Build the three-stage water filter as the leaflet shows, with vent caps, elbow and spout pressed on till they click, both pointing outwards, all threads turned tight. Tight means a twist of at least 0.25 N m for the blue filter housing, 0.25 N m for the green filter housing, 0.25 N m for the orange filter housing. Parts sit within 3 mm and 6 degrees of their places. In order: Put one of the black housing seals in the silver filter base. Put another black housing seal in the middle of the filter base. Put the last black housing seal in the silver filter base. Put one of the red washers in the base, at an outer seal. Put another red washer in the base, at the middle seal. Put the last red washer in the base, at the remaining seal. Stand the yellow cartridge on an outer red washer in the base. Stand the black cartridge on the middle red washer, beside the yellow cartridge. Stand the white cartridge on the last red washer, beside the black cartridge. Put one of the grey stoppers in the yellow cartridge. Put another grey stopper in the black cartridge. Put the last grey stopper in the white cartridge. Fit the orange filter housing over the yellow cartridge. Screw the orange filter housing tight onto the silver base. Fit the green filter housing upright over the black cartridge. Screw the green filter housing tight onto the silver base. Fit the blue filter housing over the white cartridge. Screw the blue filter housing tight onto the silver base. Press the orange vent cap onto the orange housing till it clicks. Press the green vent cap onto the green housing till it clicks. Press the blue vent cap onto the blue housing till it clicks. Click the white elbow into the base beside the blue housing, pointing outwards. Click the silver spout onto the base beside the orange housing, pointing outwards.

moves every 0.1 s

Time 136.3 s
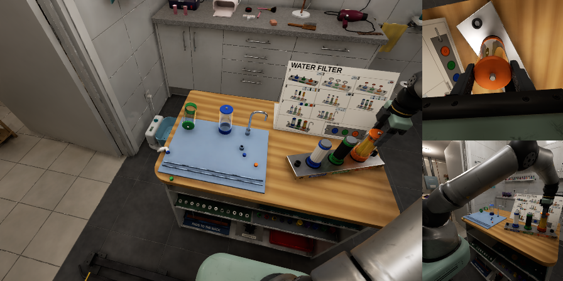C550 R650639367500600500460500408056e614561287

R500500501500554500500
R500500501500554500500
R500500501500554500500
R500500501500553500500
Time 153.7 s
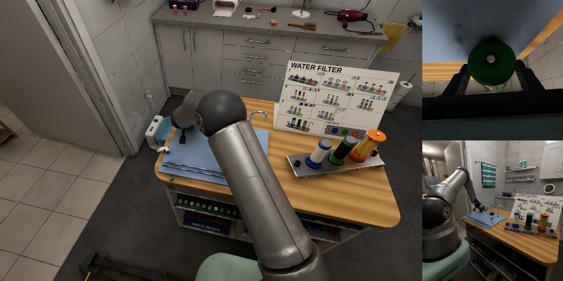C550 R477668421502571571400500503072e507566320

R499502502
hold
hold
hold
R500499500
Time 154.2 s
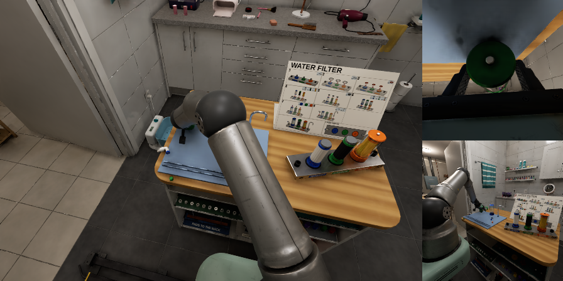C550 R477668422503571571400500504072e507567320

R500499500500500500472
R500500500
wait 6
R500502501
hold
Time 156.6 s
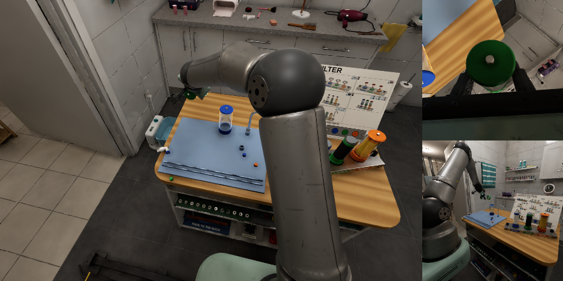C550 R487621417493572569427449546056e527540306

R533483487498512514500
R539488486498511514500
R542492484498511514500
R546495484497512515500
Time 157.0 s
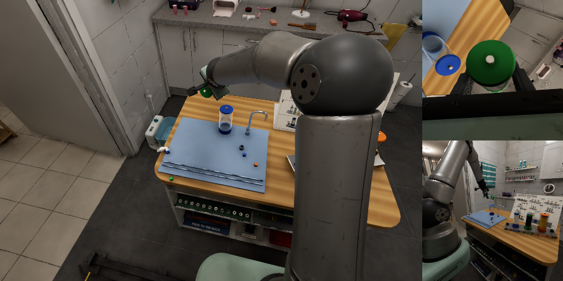C550 R505616411489572568450437559056e538532297

R547497483497512515500
R547497483497512514500
R547497482497512514500
R547497483497512514500
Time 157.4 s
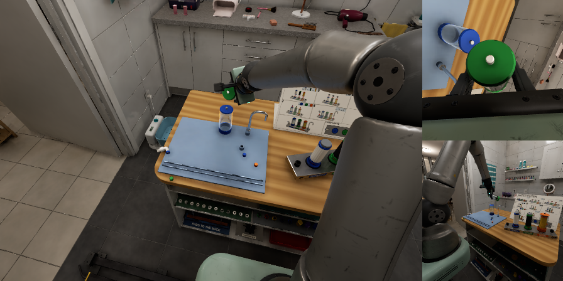C550 R526615403486572568477431569056e552527289

R547497483497512515500
R546497483496511515500
R548496483496511514500e546502480
R548497483496512514500e544504478
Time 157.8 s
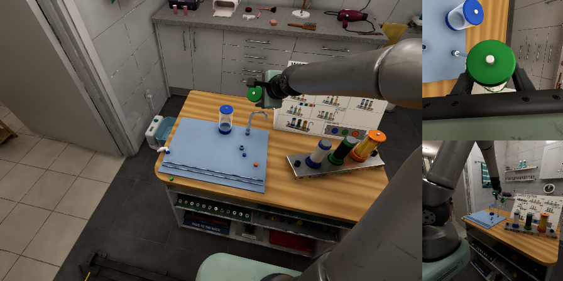C550 R547614395482573566506433574056e570526280

R548497483496512514500e541506477
R548497483496512514500e539508476
R548496483496512514500
R547497482496512514500
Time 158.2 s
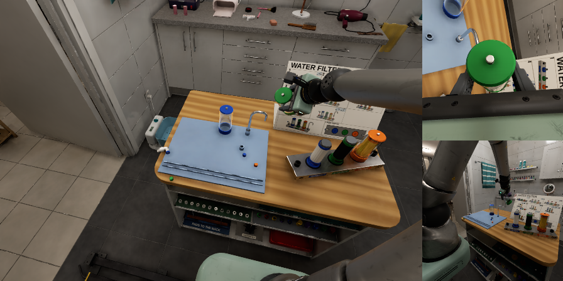C550 R568612387479572566534442575056e587529269

R547497482496512514500
R547497483495512514500
R548497483495512514500e526513478
R547497483495512514500
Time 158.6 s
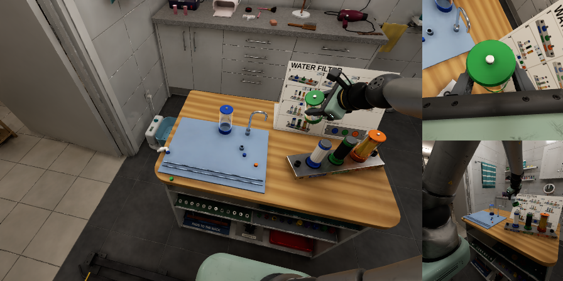C550 R589611379475572565559458569056e599534258

R547497482495512514500
R546497483495512514500
R547497483495512514500
R548497483494511514500e515512487
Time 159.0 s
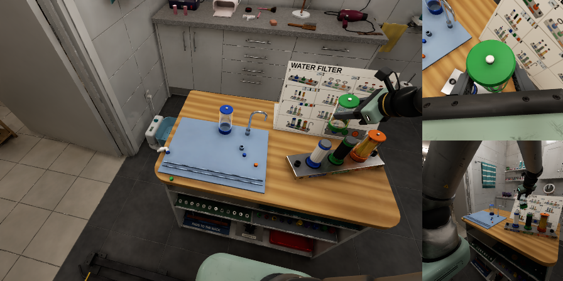C550 R610609371471571564578479559056e606539250

R545498483494511513500e514512490
R538507486494512513500
R527515490495511513500
R515512495497507508500
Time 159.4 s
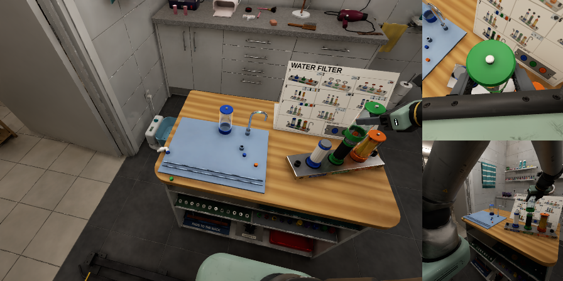C550 R625613365467570563589500546056e612544248

hold
hold
hold
R500506500
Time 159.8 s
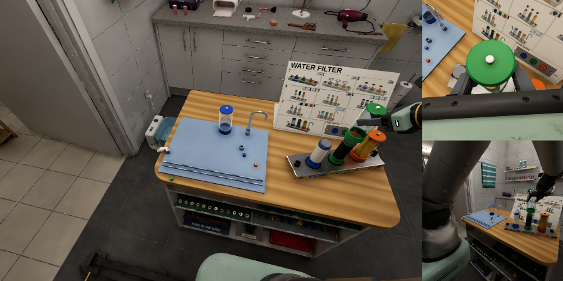C550 R626614365468570563589500546056e613545248

R500513500
R500513500
R500510500
R500505500
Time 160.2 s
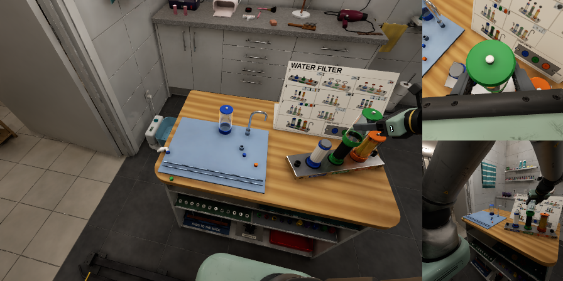C550 R625619365467570563589500546056e615547248

R500502500
hold
hold
R500515500
R500530500
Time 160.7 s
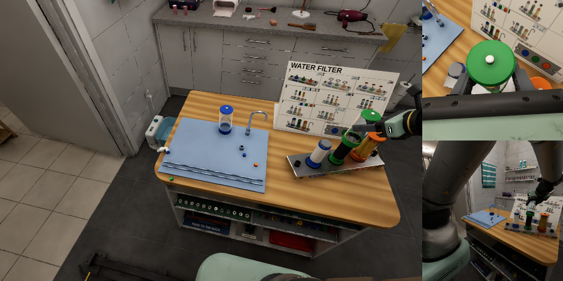C550 R626622365468571563589500546056e616548249

R500538500e516520503
R500539500e516521503
R500537500e514520504
R500532500
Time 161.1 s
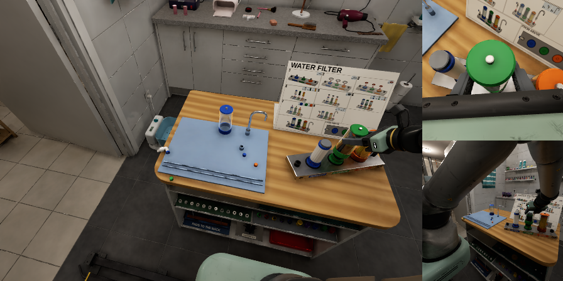C550 R625639365467570563589500546056e623557251

R501523499
R500514500
R500506500
hold
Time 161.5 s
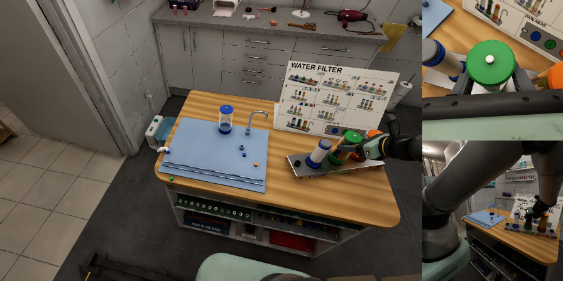C550 R625646365468570563589500546056e625560252

hold
R500501500500500500512
hold
hold
hold
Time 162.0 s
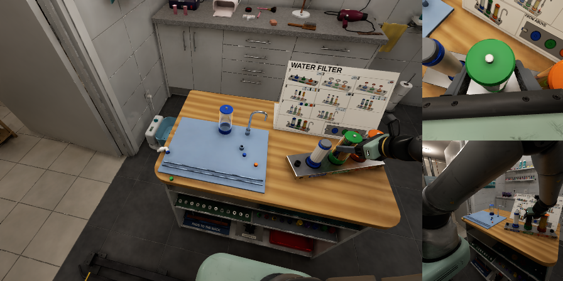C550 R625646365468570563589500546068e625560252

R504490493
R510473480
R512469478502497493500
R509480488506493481500
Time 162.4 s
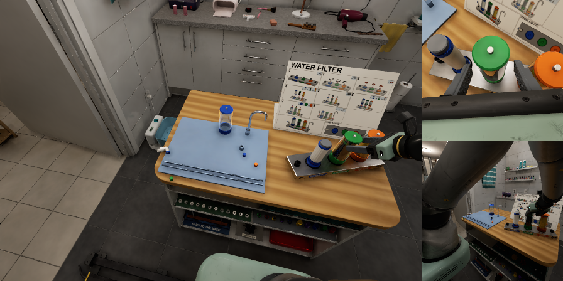C550 R629637359470571564588495547068e621554245

R506491497508489472500e489486487
R505494499508488469500
R504494500507488468500
R504494500506487468500
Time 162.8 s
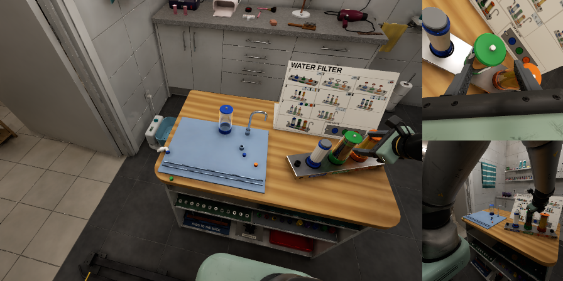C550 R631633358492572569566452558068e615547241

R504493500504487468500
R504493500502488468500
R502493501501488468500
R503494502499487468500
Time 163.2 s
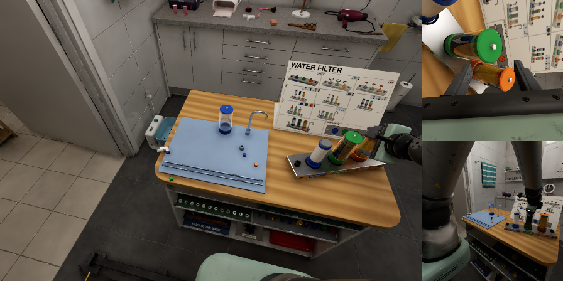C550 R633630358513568572522427565068e605537245

R502494502498487468500
R501493502497488468500
R501493502495489468500
R501493504493489468500
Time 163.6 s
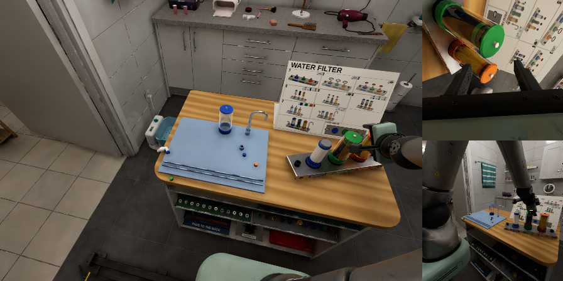C550 R634628359531561573472432568068e587527260

R502492504492489468500
R502492503490489469500
R500493504488489469500
R499493504487489470500
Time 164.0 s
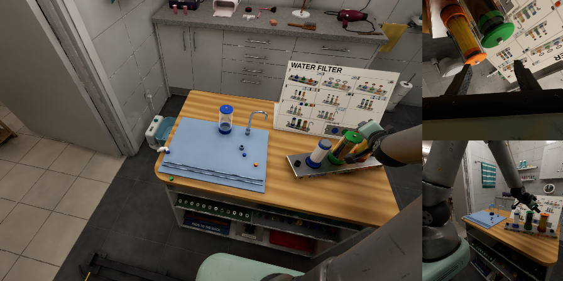C550 R634624361545552572434465567068e574524271

R499494504485489471500
R500494504483488471500
R499494505482488473500
R499494504480488474500
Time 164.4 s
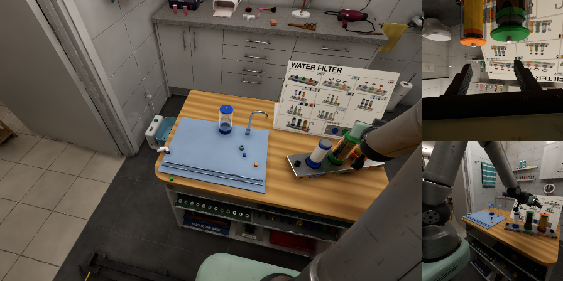C550 R634621363554548569418514555068e566524276

R498494504479487475500
R498494505478487477500
R498495504476486479500
R497496504475485480500
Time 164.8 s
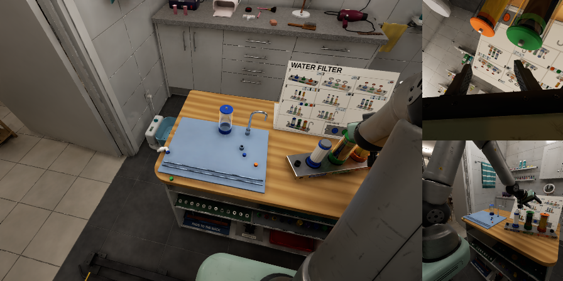C550 R633618365558551564422558525068e558523279

R498496503475484482500
R497498503474484484500
R497499503473483486500
R497501503473481488500
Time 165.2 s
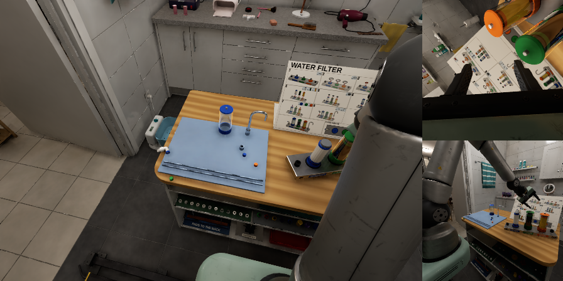C550 R631617366556561556439576479068e550524283

R498503501473480490500
R498504500474479492500
R497505500474478495500
R499506498474478497500
